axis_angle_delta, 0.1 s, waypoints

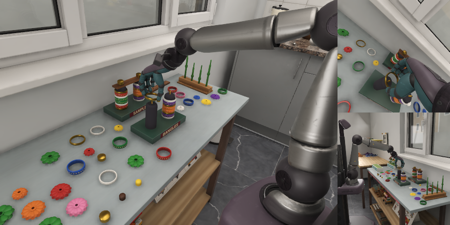R 549 158 175, 0 0 -100, 93 38 0, 50, tips 15 14 124, 21 78 125, 4 79 125, -12 73 122, -27 75 109. Base. Camera -56 505 536, 69 -49 -53, -54 -84 8

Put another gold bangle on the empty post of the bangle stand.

position: 0.1 0.0 -1.7; gripper: 3.5; thumb: 0.1 0.4 0.0; index: 0.0 -0.3 -0.1; middle: 0.0 -0.1 0.0; ring: 0.0 0.0 0.0; little: 0.0 0.1 0.0
base: 0.0 -0.1 0.0
